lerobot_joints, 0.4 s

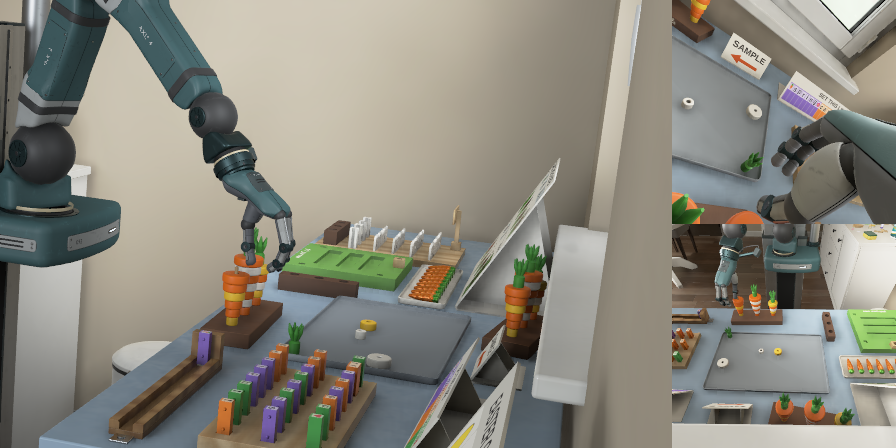R joints 23 12 119 12 0, 538 -183 138, 0 0 -100, 92 -39 0, 32, tips 15 23 125, 24 70 125, 7 71 125. Torso joints 487. Base. Camera 1016 -1806 515, -22 96 -18, 97 24 10
{"j1.pos": 22.6, "j2.pos": 12.5, "j3.pos": 119.2, "j4.pos": 11.6, "j5.pos": 0.0, "grip.pos": 34, "thumb_x.pos": 14.9, "thumb_y.pos": 23.3, "thumb_z.pos": 124.6, "index_x.pos": 24.1, "index_y.pos": 70.2, "index_z.pos": 125.4, "middle_x.pos": 6.5, "middle_y.pos": 70.6, "middle_z.pos": 125.3, "t1.pos": 487.5, "forward.pos": 0.0, "left.pos": 0.0, "turn_left.pos": 0.0}

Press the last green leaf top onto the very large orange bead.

{"j1.pos": 21.6, "j2.pos": 26.2, "j3.pos": 108.3, "j4.pos": 8.7, "j5.pos": 0.1, "grip.pos": 31, "thumb_x.pos": 15.0, "thumb_y.pos": 23.7, "thumb_z.pos": 124.4, "index_x.pos": 24.1, "index_y.pos": 69.2, "index_z.pos": 125.4, "middle_x.pos": 6.6, "middle_y.pos": 69.5, "middle_z.pos": 125.3, "t1.pos": 487.5, "forward.pos": 0.0, "left.pos": 0.0, "turn_left.pos": 0.0}
